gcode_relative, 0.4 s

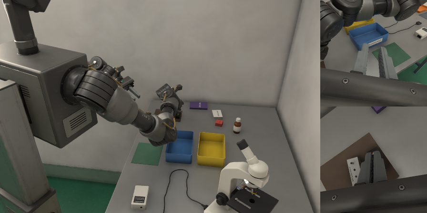R 707 -196 45, 60 -1 -80, -2 -100 0, 3. L 480 -85 207, -18 -93 -32, -96 25 -16, 20. Camera -443 -809 839, 73 46 -51, 52 -85 -2

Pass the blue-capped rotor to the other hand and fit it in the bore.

T1 G91 G1 X0.6 Y0.0 Z-5.8 A0.0 B0.0 C0.0 S0.0
